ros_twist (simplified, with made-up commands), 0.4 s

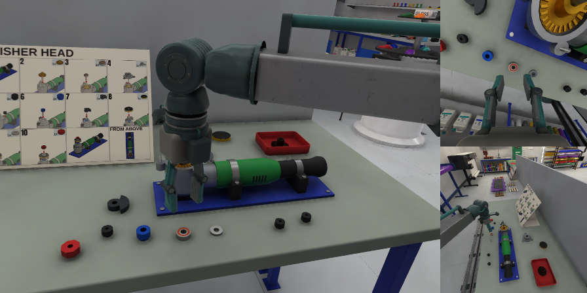R 777 -440 86, 0 0 -100, -92 -39 0, 39. Base. Camera 846 -4 403, -25 -86 -44, -97 25 7

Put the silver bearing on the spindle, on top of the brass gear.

twist: {linear: {x: 0.001, y: 0.000, z: -0.062}, angular: {x: 0.00, y: 0.01, z: 0.00}}
gripper: {position: 0.039}
cmd_vel: {linear: {x: 0.000, y: 0.000}, angular: {z: 0.000}}
